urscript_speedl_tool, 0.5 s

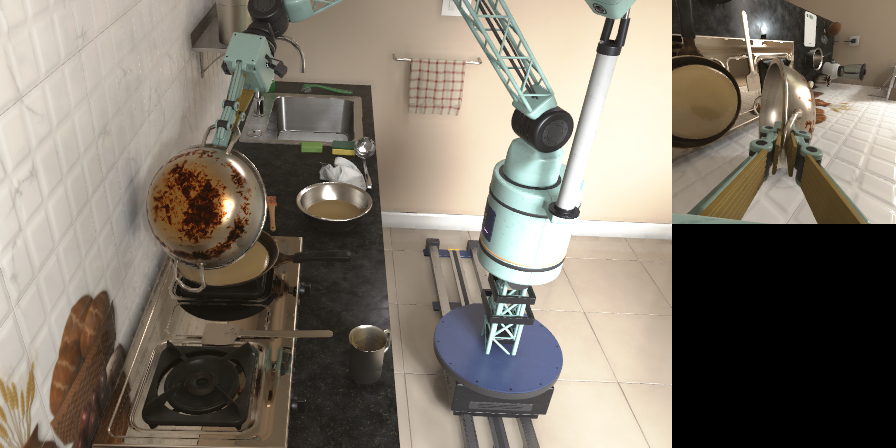R -227 590 1255, -24 62 -74, -17 -78 -60, 7. Base. Camera 1083, 2 54 84, 100 -4 0

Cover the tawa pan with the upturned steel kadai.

speedl(in_tool([-0.012, -0.207, 0.019, -0.39, 0.01, 0.01]), a=5)
rq_move(255)
set_base([0.000, 0.000, 0.000])
